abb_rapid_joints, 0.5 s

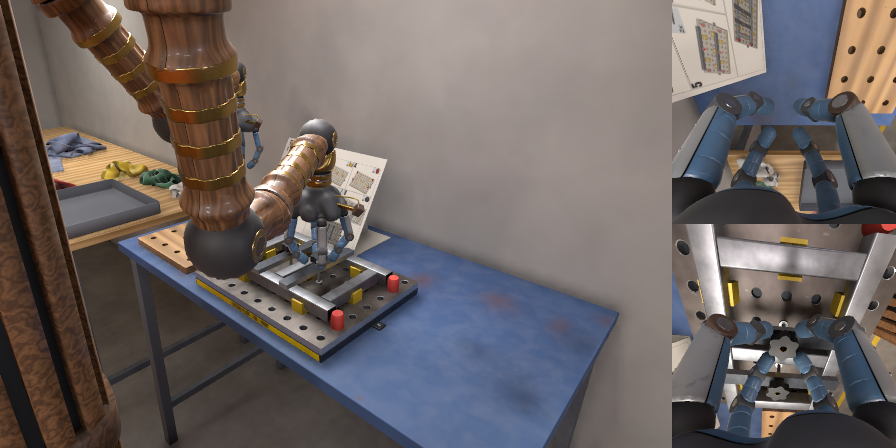R joints -54 6 28 98 -3 -103 -115, 519 0 962, 0 0 -100, -78 63 0, 47, tips 0 -33 179, 33 0 179, 0 33 179, -33 0 178. L joints 1 32 37 79 -19 -105 7, 681 512 1057, 0 0 -100, -71 -71 0, 42, tips 0 31 179, 31 0 179, 0 -30 179, -31 0 179. Torso joints 654. Base. Camera -163 -663 1454, 69 61 -39, 67 -74 1
T_ROB_R: MoveAbsJ [-54.1,6.4,27.7,97.8,-3.0,-103.2,-115.0], vmax, fine, tool0;
T_ROB_R: g_MoveTo 47.0;
T_ROB_R: Set_thumb [0.0,-33.1,178.6];
T_ROB_R: Set_index [33.4,0.3,179.1];
T_ROB_R: Set_middle [0.0,33.4,178.8];
T_ROB_R: Set_ring [-32.9,0.4,178.5];
T_ROB_L: MoveAbsJ [0.6,32.3,37.0,79.4,-19.1,-105.1,6.7], vmax, fine, tool0;
T_ROB_L: g_MoveTo 41.6;
T_ROB_L: Set_thumb [0.0,30.9,179.1];
T_ROB_L: Set_index [30.9,0.1,179.0];
T_ROB_L: Set_middle [-0.3,-30.3,179.2];
T_ROB_L: Set_ring [-31.0,-0.2,178.7];
Set_torso [653.9];
Set_base [0.0,0.0,0.0];

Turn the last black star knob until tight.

T_ROB_R: MoveAbsJ [-53.2,6.1,26.6,98.1,-2.8,-103.1,-164.3], vmax, fine, tool0;
T_ROB_R: g_MoveTo 36.3;
T_ROB_R: Set_thumb [0.0,-27.8,178.6];
T_ROB_R: Set_index [25.7,0.3,179.2];
T_ROB_R: Set_middle [0.0,27.2,178.9];
T_ROB_R: Set_ring [-28.9,0.4,178.5];
T_ROB_L: g_MoveTo 42.1;
T_ROB_L: Set_thumb [0.0,31.0,179.1];
T_ROB_L: Set_index [31.0,0.1,179.0];
T_ROB_L: Set_middle [-0.3,-30.4,179.2];
T_ROB_L: Set_ring [-31.1,-0.2,178.7];
